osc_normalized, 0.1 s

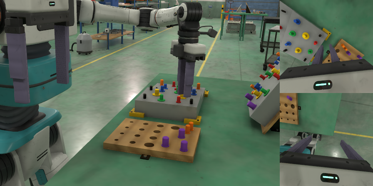R 289 -309 245, 0 0 -100, 0 -100 0, 128. L 490 198 113, -1 0 -100, 67 -74 0, 25. Base. Camera 618 -824 413, -25 92 -29, 96 27 3

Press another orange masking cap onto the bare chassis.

[0.000, 0.000, 0.000, 0.000, 0.000, 0.000, -1.00, 0.057, -0.126, -0.045, 0.007, 0.012, 0.014, 0.60, 0.000, 0.000, 0.000]
